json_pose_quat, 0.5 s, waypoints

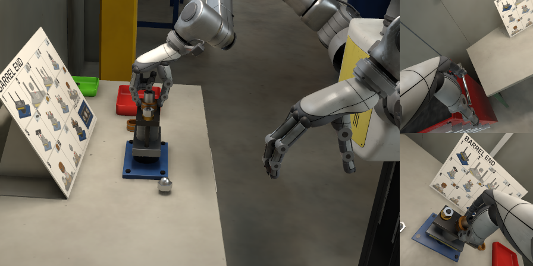R 623 -39 168, 0 0 -100, 100 -8 0, 20, tips 14 25 134, 17 74 135, 7 47 76, -11 43 68. L 417 531 319, 0 0 -100, -100 0 0, 104, tips 9 10 133, 25 -112 135, 7 -113 135, -11 -113 131. Base. Camera 725 1292 750, -16 -88 -44, -99 13 8
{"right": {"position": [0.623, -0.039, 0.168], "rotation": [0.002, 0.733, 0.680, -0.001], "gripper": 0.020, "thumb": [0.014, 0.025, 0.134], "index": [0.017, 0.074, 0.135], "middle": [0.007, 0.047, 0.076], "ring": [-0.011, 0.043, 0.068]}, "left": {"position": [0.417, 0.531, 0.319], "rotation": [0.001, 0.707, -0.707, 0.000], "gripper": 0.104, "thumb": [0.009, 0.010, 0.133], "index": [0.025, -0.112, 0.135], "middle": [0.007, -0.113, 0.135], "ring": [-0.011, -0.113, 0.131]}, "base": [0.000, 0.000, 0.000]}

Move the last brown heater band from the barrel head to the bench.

{"right": {"position": [0.623, -0.039, 0.199], "gripper": 0.005, "thumb": [0.015, 0.037, 0.131], "index": [0.018, 0.062, 0.132], "middle": [0.007, 0.047, 0.071], "ring": [-0.011, 0.044, 0.063]}}
